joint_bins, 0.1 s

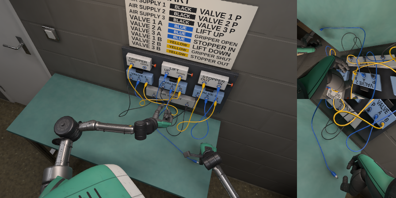R joints 86 77 -72 122 66 -68 41, 504 -267 76, -6 -2 -100, 99 12 -6, 12, tips 17 28 107, 17 66 108, 6 43 74, -10 41 66, -21 39 59. L joints 103 28 -79 110 42 -69 -74, 608 -32 252, 100 0 0, 0 59 81, 29, tips 15 -25 124, 23 -69 125, 6 -68 125, -10 -40 66, -21 -39 60. Torso joints 181. Base. Camera 47 -154 1104, 56 21 -80, 34 -94 -1

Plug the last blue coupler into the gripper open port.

125 128 126 132 117 128 140 32 128 128 128 128 128 128 128 128 128 128 128 128 128 128 128 128 128 128 128 128 128 128 77 128 128 128 128 128 128 128 128 128 128 128 128 128 128 128 128 128 128 128
